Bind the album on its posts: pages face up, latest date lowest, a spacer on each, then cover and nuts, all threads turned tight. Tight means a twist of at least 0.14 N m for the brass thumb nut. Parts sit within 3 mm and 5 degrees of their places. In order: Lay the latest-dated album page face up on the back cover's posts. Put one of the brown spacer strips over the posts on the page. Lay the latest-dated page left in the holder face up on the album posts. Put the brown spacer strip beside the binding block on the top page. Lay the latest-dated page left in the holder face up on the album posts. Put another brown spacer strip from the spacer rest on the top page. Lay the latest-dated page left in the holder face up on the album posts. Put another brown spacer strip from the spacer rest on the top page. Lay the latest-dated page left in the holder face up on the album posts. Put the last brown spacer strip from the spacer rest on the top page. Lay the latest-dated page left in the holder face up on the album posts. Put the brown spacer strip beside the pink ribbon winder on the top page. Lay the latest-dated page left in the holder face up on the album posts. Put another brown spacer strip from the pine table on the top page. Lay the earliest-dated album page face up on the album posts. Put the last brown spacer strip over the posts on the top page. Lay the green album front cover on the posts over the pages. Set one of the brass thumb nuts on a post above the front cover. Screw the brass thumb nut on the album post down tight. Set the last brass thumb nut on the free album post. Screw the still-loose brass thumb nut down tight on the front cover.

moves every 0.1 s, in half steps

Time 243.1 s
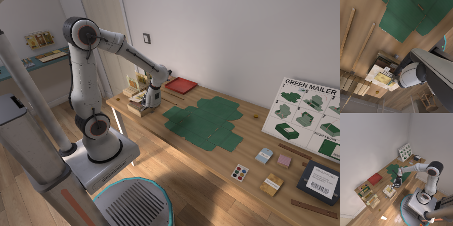C538 R447662502433538564519592465000t522560675i523576678m509564589r485561579l469560572e421538417

hold
hold
R496502500495500495500
R494504501491498491500
R494504503491498489500
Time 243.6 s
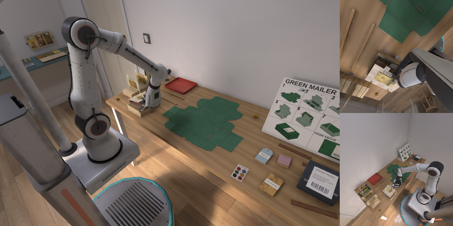C538 R446663502434542562522590462000t522560675i523576678m509564589r485561579l469560572e420537417

R494504503491500491500
R494502503493500495500
Rt505519493i505475489
Rt501506498i501491497
Rt500499500i500501500
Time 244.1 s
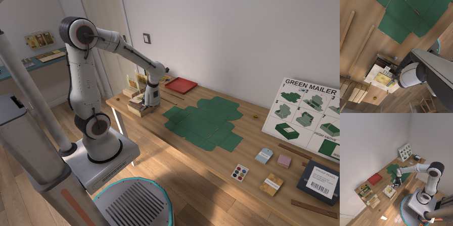C538 R446664503436548560526587459000t522560675i523577678m509564589r485561579l469560572e419537416

Rt500498500i500501500
Rt500498500i500501499
Rt501498500i500501500
Rt501496500i500504500
Ri499504500
